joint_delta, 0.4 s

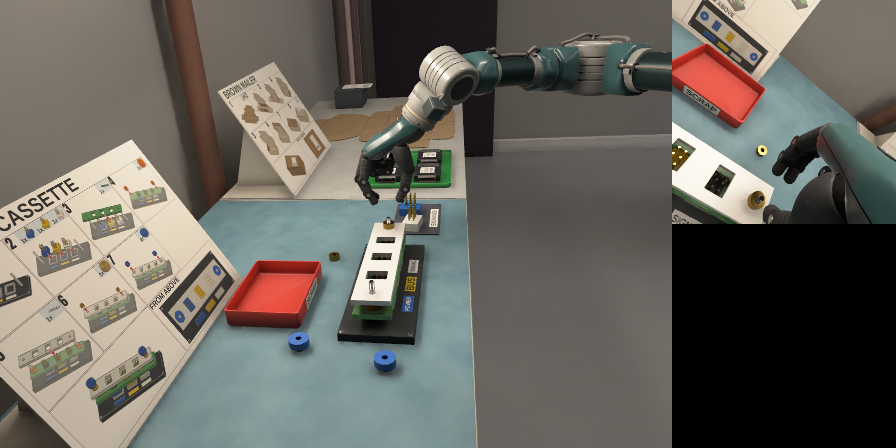R joints 83 63 -78 102 62 -69 46, 599 -276 975, 0 -1 -100, 100 -7 0, 28, tips 15 25 124, 24 68 125, 7 69 125, -10 40 66, -21 39 60. Torso joints 655. Base. Camera 542 588 1325, 16 -90 -42, -99 -13 -9

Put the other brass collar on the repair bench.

R457502479500464548522500t500499500i500500500m500500500r500500500l500500500 T502 B500500500
